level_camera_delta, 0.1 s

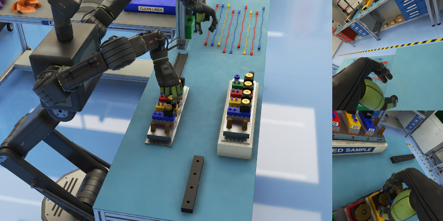R -10 1008 1370, 0 100 1, 41 1 -91, 35, tips 15 22 124, 24 72 125, 6 72 126, -10 39 64, -21 38 58. L 142 915 1717, 1 100 2, -89 2 -45, 36, tips 15 -21 124, 24 -72 125, 7 -72 125, -10 -40 66, -22 -40 59. Base. Camera 1122, -2 62 79, 100 3 0

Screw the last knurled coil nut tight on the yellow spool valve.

R500500500500501500501t499500500i500500500m500500500r500501501l501500501 L500500500t501501500i500500500m500499500r500500500l501500500
